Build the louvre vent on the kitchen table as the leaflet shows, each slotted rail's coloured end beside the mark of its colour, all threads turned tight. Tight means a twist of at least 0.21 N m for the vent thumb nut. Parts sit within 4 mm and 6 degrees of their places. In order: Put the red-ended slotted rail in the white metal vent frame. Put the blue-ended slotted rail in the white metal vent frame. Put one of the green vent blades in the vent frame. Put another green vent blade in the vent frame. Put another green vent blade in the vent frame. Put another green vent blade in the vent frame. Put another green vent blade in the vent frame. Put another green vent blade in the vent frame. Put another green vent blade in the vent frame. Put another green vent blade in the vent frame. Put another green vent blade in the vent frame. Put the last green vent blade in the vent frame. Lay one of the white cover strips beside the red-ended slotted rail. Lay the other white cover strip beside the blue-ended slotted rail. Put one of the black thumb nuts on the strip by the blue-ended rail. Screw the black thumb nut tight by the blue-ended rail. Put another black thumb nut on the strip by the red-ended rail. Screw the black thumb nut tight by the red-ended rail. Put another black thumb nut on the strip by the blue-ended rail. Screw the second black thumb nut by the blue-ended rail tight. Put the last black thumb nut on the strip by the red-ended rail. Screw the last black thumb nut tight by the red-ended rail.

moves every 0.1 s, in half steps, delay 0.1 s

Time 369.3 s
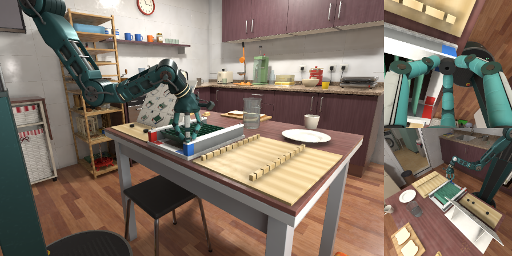C515 R496557436500600499421499439028t500476653i519511653m481511653e418515441

R501500502503386500500t500503500i497498500m504498500
R500500500501384502500t500505500i495497500m506497500
R500498500501392502500t500505500
R501498502503430500500t500501500i498499499m503498499
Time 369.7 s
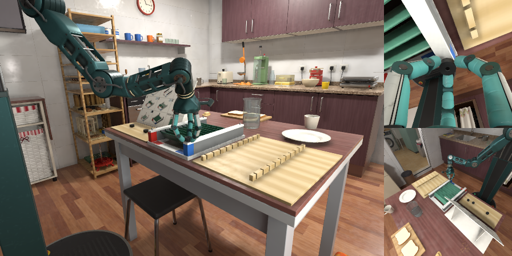C515 R496557436500600499490499401025t500478653i518510654m483510654e429508436

Rt500504498i493496496m507496496
R500500500500494500500t500508496i489493494m512493493
Ri488493494
hold
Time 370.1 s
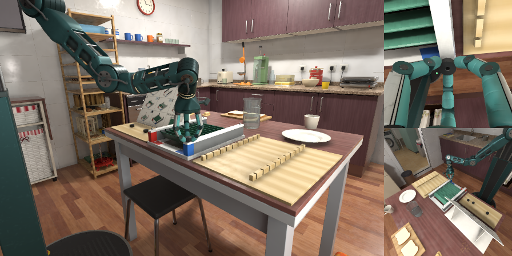C515 R496557436500600500512500401023t500479653i517510653m484509653e434503435

R501498502500508500500
R500498500500546500500t500508497m512493494
R500498500500588500500
R498498501500612500500t500509496i488493494m513493493
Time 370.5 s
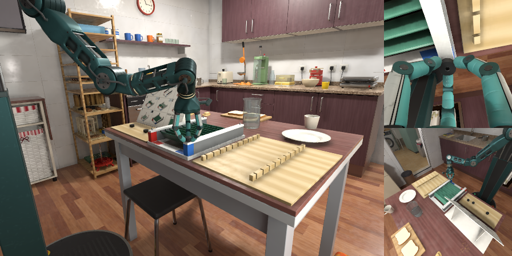C515 R496557436500600500500500400022t500480652i516510653m484509653e432505436

R498498501499614498500
R500498500499614498500
R500498500500616500500t500507497i491495495m510494495
R500498500500616500500t500502499i497498498m503498498
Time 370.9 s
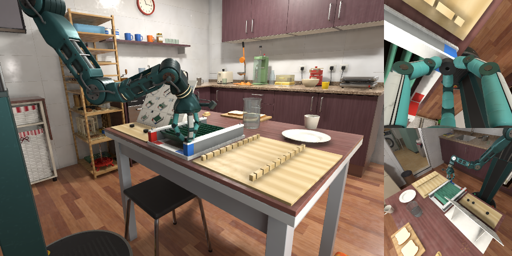C515 R496557437499600500422500437022t500480652i516509653m484509653e421514440

R500498500499600498500t500499500i501500500m499500500
R500498500499526498500t500499500i501501500
R500500500500442500500t500498500i502501500m499501500
R500500500500394500500t500497500i502501500m498501500
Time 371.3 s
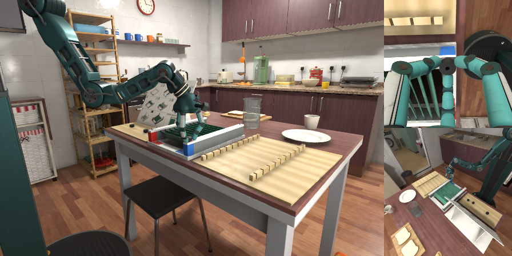C515 R496556437500600500402500481025t500478652i518510653m482510653e416517444

R500500500500384500500i502501500
R500500500500382500500
R500500500501382502500t500503500i496498500m504497499
R500500503501384502500t500505500i495497499m506496499
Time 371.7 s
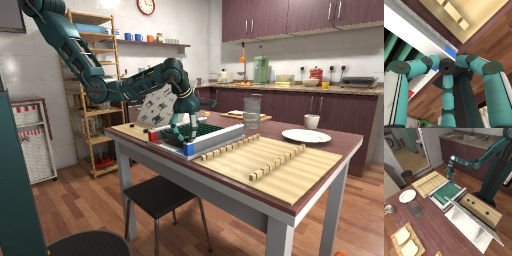C515 R496557436500600499451499413030t500475653i520511653m480511653e423512439

R501500502503400500500t500505500i495497499
R500500500503476500500t500501500i498499499m502499499
R500500500501558502500t500504498i493496497m507496496
R498500501500606500500t500507496i490494495m511494494
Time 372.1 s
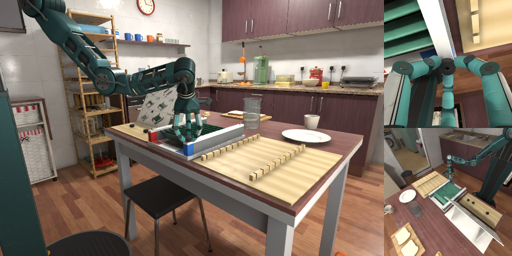C515 R496557436500600500491500400024t500478653i517510653m483510653e432505436

R498500501500616500500t500509495i488493494m513493493
R500500503500616500500t500509496
R501498502500614500500t500507498i491495496m509495496
R501498502499614498500t500502500i497498499m503498499
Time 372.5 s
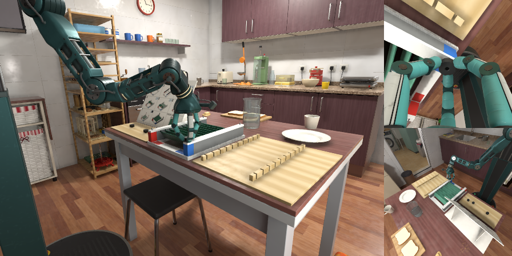C515 R496557436499600500429499430022t500479652i516509652m484509652e421514439

R501498502499602498500t500499500i501500500m499500500
R501498502499526498500t500498500i501501500m499501500
R500500500499442498500t500498500i502501500m499501500
R499502498500394500500t500498500m499501500
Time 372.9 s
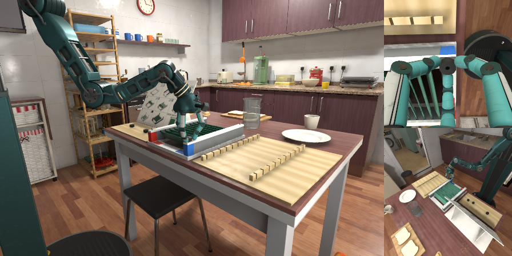C515 R496556437500600500404500474026t500478652i518511653m482510653e416517444

R502500499500386500500t500499500
R502498499500384500500
R500500500500384500500t500503500i497498500m504498500
R500500500501384502500t500505500i495497500m505497500
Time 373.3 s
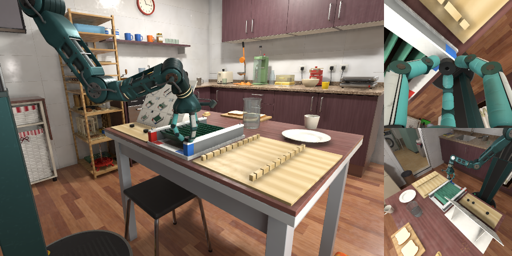C515 R496557436500600499443499418028t500476652i519511653m481511653e423512439

R501500502501400502500t500505500m505497500
R501498502503474500500t500501500i497498499m503498499
R500500500500558500500t500504498i493496496m508496496
R500500500500606500500t500508496i489494494m513493493
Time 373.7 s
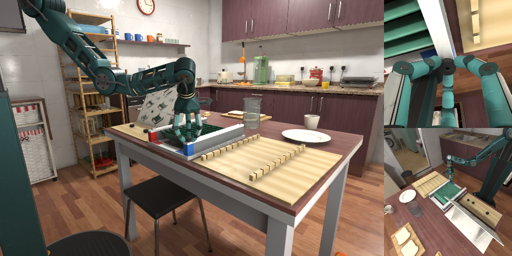C515 R496557436500600500491500400024t500478653i517510654m483510654e432505436

R498500501500616500500t500510495i488493493m514492492
R500498503502616499500
R501498502499614498500t500507497i491495495m510494495
R501498502499616498500t500502500i497498499m503498499
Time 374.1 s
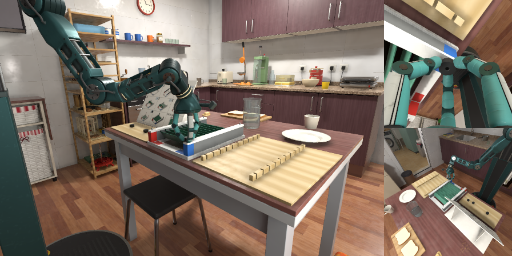C515 R496557437499600500422499437022t500479652i516509653m484509653e421514439

R501498502499600498500t500499500i501500500m499500500
R501498502499526498500t500498500i501501500m499501500
R500500500499444498500t500498500i501501500m499501500
R500500497500396500500t500498500i501501500m498501500
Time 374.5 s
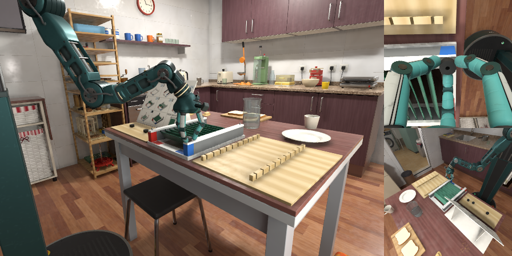C515 R496557437500600500404500474027t500477653i519511653m482510654e416517444

R502500499500386500500t500498500i502501500
R502500499500382500500t500500499m497502500
R500500500501384502500t500504500i496498499m505497499
R500498500501384502500t500505500i494497499m507496499
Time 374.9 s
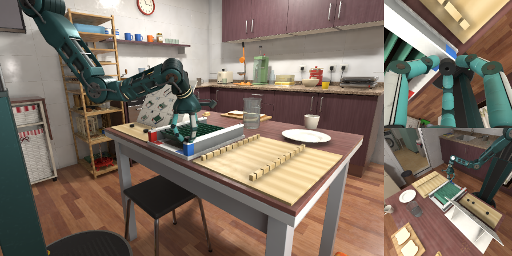C515 R496557436500600499452499412030t500476652i520512653m480512654e423512439

R501498502503392500500
R501500502503430500500t500501499i497498498m503498498
Rt500505498i493496497m507496496
Rt500508496i488493494m512493493
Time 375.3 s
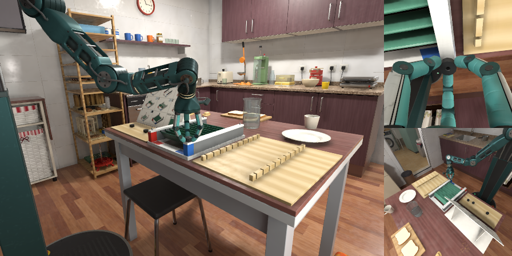C515 R496557437500600500511500401024t500479653i518510653m483510653e433504436

Rt500509496i487492493m513493493
R500498500
hold
R500498500500518500500t500513494i482489490m518490490
R500498500500552500500t500517492i478487486m523487486
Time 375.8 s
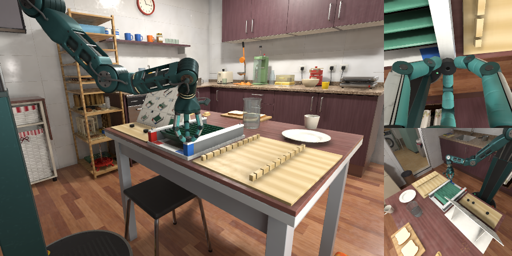C515 R496557437500600500510500401022t500480652i517510652m484509653e434503435

R500498500499580498500i477487486
R500498500499592498500
R500498500500592500500m523487486
R500498500500592500500
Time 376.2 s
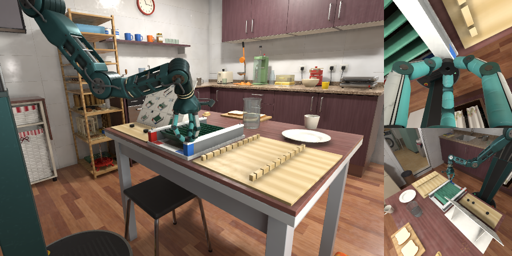C515 R496557437500600500464500407021t500480652i516509652m484509652e426510437

R500498500500592500500
R500498500499594498500
R500498500499594498500
R500498500499594498500
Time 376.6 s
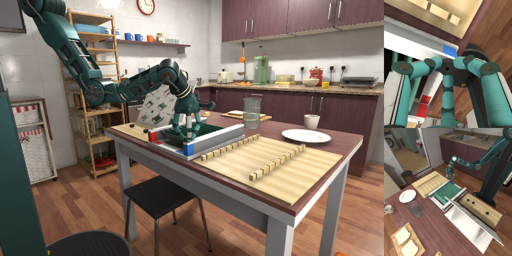C515 R496557437499600500415500447021t500480652i516509652m484509653e419515441

R500498500500576500500
R502498503500540500500t500518491i481489488
R504498502500514500500
hold
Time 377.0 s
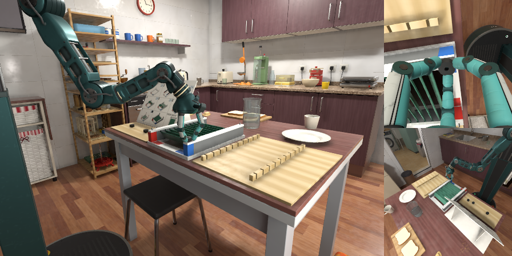C515 R496557436500600500400500493021t500480652i515509652m484509653e415517444

hold
R500500500500500500500i479488487m523486485
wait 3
R500500500500500500500
hold
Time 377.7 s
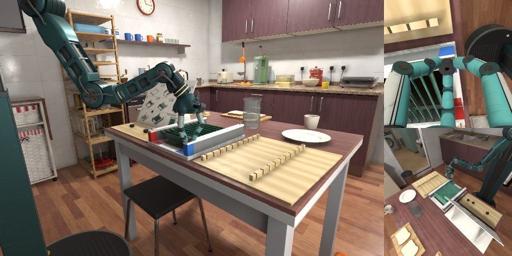C515 R496557437500600500400500493021t500480652i515509652m484509653e415517445

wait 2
Rt500512494i485491492m517490490
Rt500504499i495497498m505497498
Rt500499500i501500500m499500500
Rt500499500i501501500
Rt500498500i501501500m499501500
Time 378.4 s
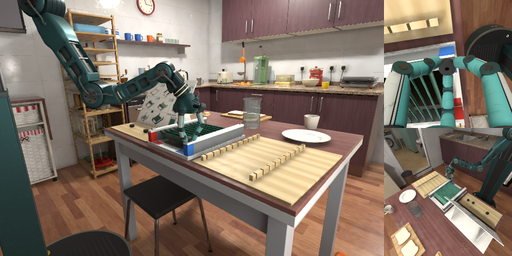C515 R496557437500600500400500493024t500479652i517510652m482510653e415517444

Rt500498500i502501500m499501500
Rt500497499i502501499m498501499
Rt500499499
Ri502501500m497502500
Rt500500501i502501501m498501500
R500500500500490500500i502501501
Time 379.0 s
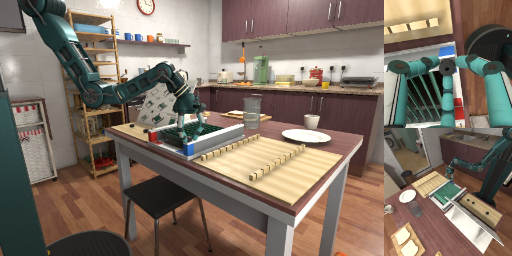C515 R496557437500600500400500493030t500476651i519511652m479512653e415517445

R500500500500452500500
R500498500498412501500
R502498499500390500500
R502498499502386499500
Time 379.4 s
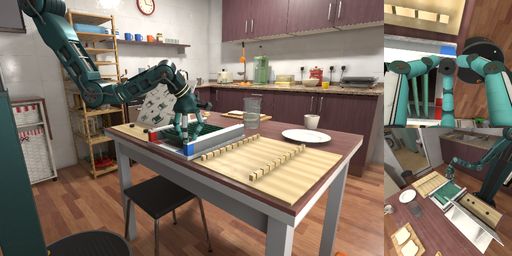C515 R495557437499600499411499454032t500476653i521512652m479512653e417516442

R502500499502384499500
R502500499500384500500
R501498502501384502500
R501498502501394502500
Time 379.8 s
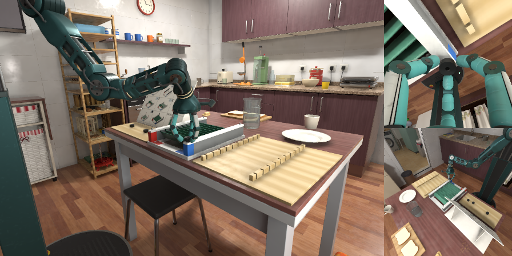C515 R496557437500600499472499404032t500476653i521512652m479512653e426510437

R501498502501434502500
hold
R500500500500496500500
Rt500504500i497498500m503498500
